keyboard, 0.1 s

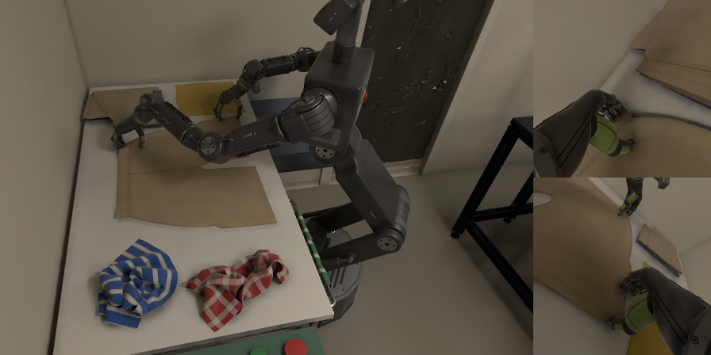R -94 943 1423, 0 100 -1, -97 -1 -23, 57, tips 15 11 124, 21 83 125, 4 82 125, -12 82 122, -28 85 110. L -439 943 1213, -1 100 0, 99 1 -10, 56, tips 14 -11 125, 21 -82 125, 4 -82 126, -12 -83 122, -28 -84 109. Base. Camera 1759, 4 66 75, 100 -6 0

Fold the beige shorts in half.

R> x1 thumb 0 9 -1 index 0 -3 0 middle 0 -1 0 ring 0 -5 0 little 0 -6 0 L> thumb 0 -10 0 index 0 2 -1 middle 0 2 0 ring 0 6 0 little 0 6 0
